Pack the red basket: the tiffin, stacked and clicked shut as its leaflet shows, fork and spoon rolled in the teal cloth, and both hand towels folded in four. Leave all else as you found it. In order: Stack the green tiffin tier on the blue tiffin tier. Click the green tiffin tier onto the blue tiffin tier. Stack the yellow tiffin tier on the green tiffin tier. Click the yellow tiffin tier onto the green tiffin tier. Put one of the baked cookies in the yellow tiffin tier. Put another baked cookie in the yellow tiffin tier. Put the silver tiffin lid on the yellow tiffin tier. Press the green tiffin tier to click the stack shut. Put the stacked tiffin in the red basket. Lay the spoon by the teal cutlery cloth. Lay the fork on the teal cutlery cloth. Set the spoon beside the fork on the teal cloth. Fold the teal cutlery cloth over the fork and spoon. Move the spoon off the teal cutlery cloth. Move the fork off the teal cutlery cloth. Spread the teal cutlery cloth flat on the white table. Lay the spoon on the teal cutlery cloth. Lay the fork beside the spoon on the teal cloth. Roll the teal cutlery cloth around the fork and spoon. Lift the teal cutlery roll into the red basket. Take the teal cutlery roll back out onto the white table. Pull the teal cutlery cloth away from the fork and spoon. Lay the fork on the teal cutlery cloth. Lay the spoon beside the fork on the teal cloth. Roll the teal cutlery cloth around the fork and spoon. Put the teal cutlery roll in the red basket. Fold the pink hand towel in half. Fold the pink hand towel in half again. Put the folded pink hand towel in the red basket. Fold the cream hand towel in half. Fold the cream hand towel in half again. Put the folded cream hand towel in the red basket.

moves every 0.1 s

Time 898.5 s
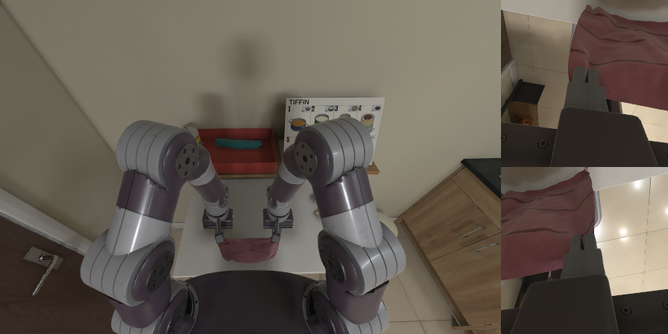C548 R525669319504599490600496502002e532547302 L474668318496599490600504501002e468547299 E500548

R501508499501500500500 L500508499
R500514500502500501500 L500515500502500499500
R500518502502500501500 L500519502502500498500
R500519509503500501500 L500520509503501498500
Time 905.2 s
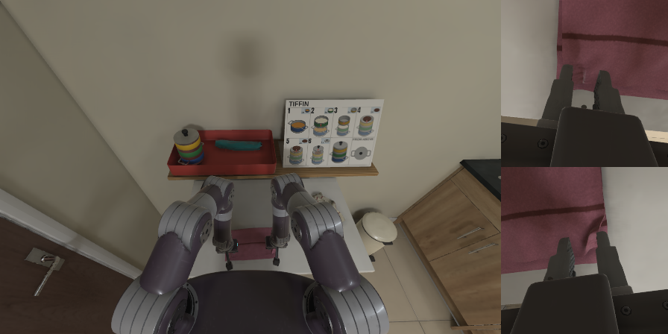C548 R529743333496599514600502509026e529617333 L477742328505599513600494505026e477616329 E500548

L501492503498517502500
R500498499500499500500
R500499499
L500500499500500500500
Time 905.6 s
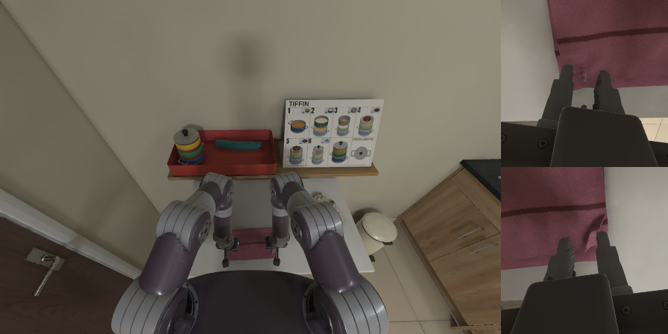C548 R529741333497599514599502512026e529616333 L477739330505599510599497486026e476614329 E500548

hold
Re501500497
hold
hold
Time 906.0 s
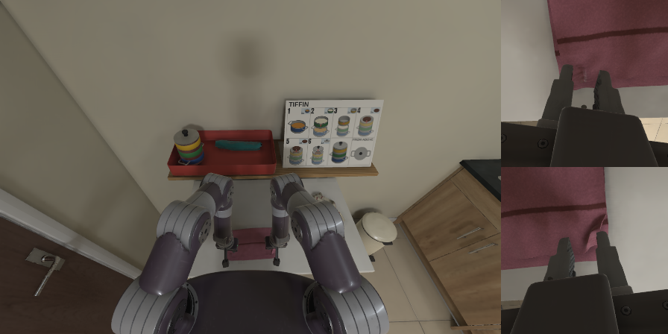C548 R529742333497599514599502512026e529616332 L477740330505599510599497486026e476614330 E500548

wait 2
R500499500
R499499499501499500500 L501497503499508501500
R496498496501497499500 L502494510498523502500
R493498494501495499500 L504492517497534503500
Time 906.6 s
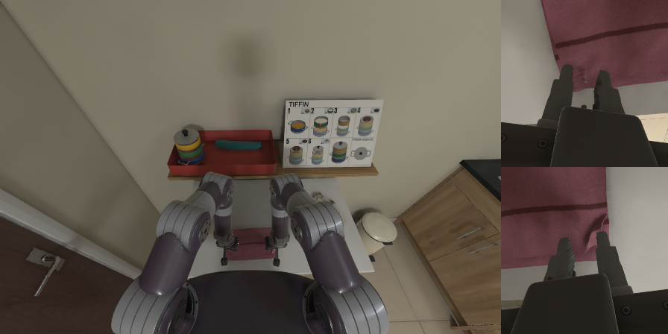C548 R528742332497599515599501514026e528616331 L478739331505600508596498472026e476613330 E500548

R491498494502495499500 L505493519497538504500
R491498494502495500500 L505494520497538504500
R491498493502495500500 L506496518497538504500
R492499493 L506497515498535503500
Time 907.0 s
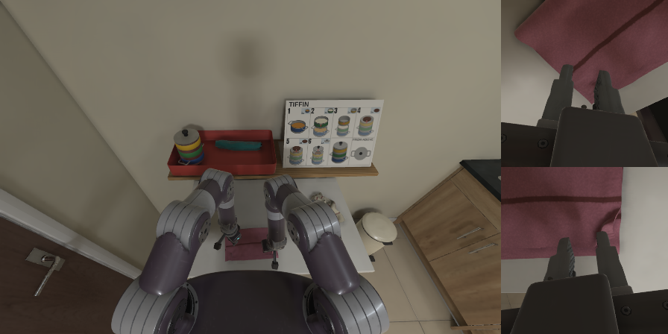C548 R525741330496598517598500521026e524616330 L480737340502600501567500426026e477611331 E500548

R492499495501499500500 L506499511499530501500
R493499496501500500500e495500499 L506499508500526500500e507500512
R494500497502500500500 L506500506500522500500e506501509
R495500497e495502499 L505499505500517500500e504501504
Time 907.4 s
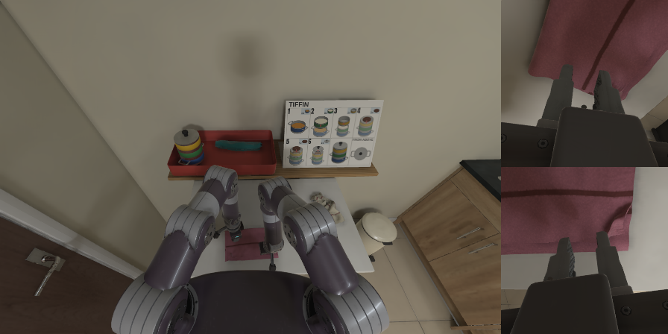C548 R522741328496598519598499522026e520617328 L482737344500600500533500406026e479611334 E500548

R496499498 L504499504500514500500e503501501
R497499498501501500500 L504499503500512500500e502501501
R497500497 L504500502500511500500e501502500
R496500497 L504499502499511499500e501501500
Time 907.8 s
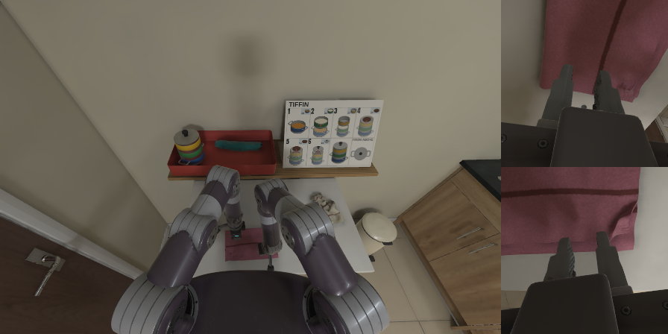C548 R520741328497598520598499521026e517617327 L484737345499600501515501401026e481611335 E500548

R495499498501500501500 L505499503499514499500e501501500
R492500497502501501500 L508499506499524499500e502502499
R490500496502501500500 L511499509499533499500
R488500495502501500500e504497459 L513499509498537499500e502502500
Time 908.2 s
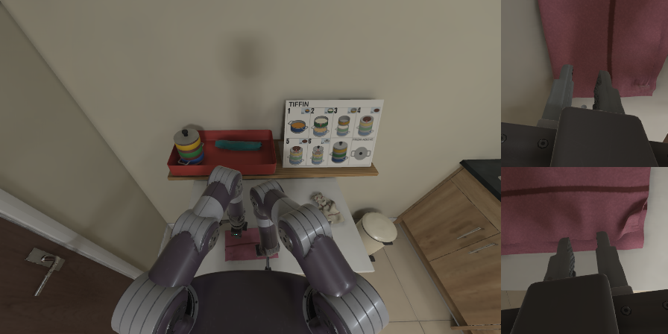C548 R517741327496597522598499520026e513617325 L487736348499600501482501402026e482611334 E500548

R487500496502501501500 L513499508499536499500
R486500494503503501500 L508499504500524500500
R488500494502503500500
R493501497
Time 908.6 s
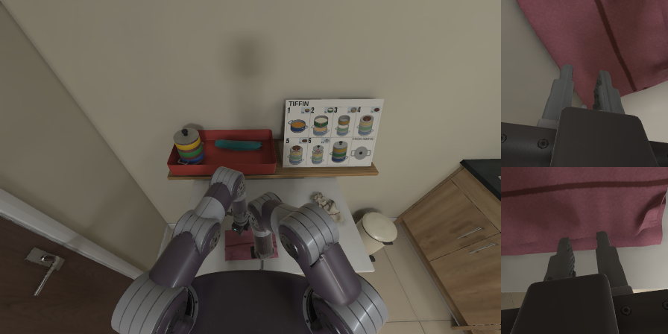C548 R512741325496597525598499517026e512616313 L491736351500600500450500414026e484612334 E500548

hold
hold
hold
L501499499
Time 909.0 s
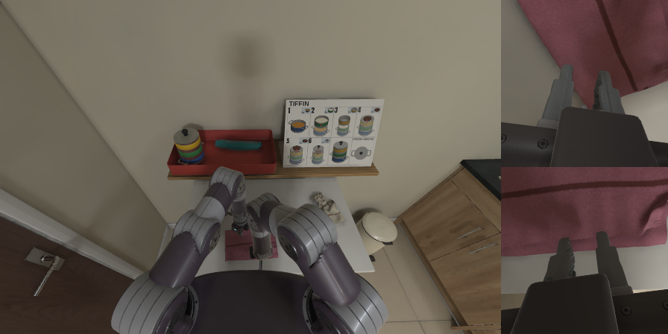C548 R511742325496597525599499517026e512617313 L491736350500600500450500413026e484612333 E500548

hold
hold
Re504500496
hold
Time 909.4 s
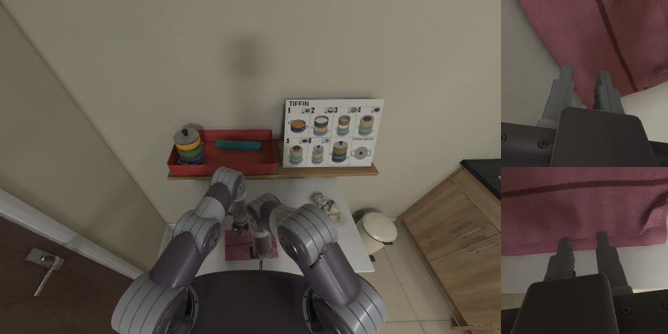C548 R511742325496597525599499517026e512617312 L491736351500600500450500413026e484612333 E500548

Re505500494 L501499500500502500500
R501499499500501500500 L502500501500505499500
R500499499 L504501502499510499500
R499500499 L506502503499514499500
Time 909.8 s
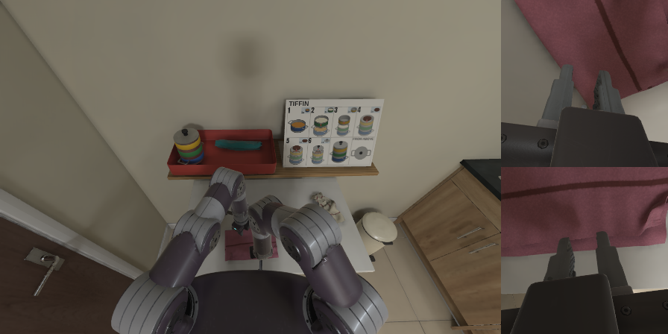C548 R511741325497597525599499516026e513616311 L492736351501600499444500417026e484612334 E500548

R498501498500501500500 L507503504499516499500
R498501498 L507503504499516499500
R497500498500501501500 L507503504499516499500
R497500498 L507504503499516498500
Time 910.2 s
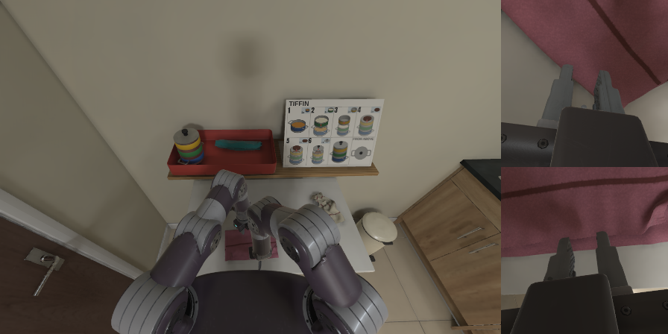C548 R511742325497597525599500515026e513617310 L494737353502600498428500431026e485615333 E500548

R497501498501501500500 L507504502499516498500
R497501498501501500500 L507504503499516499500
R496502499501501500500 L507504503499517499500
R495502498501502500500 L506505501499517499500
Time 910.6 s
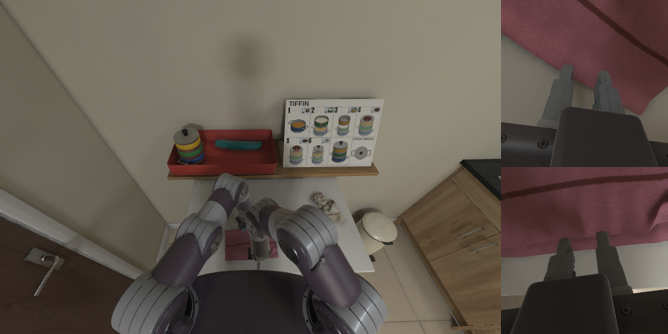C548 R509743324497596526599500513026e511618309 L498740355503600495412500453026e486619333 E500548

R494503498501502500500 L506505501499516499500
R493504498501502501500 L506506501499516500500
R492505498501502501500 L506506502499516500500
R491505498502502500500 L505506501499515499500
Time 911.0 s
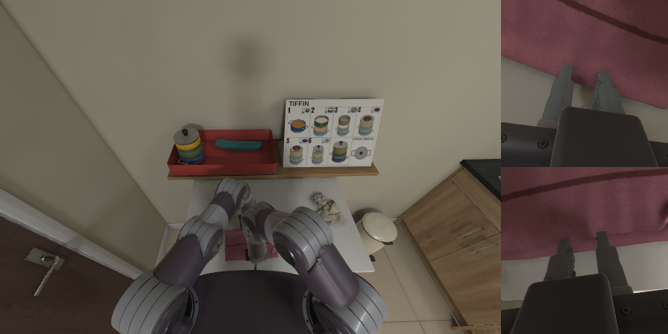C548 R506745324497596528600500510026e508620307 L500742356501600492403500475026e487624331 E500548

R492505498 L504505501499513499500
R493504498501501500500 L503504500500510500500
R496502499 L503502500500507500500
hold
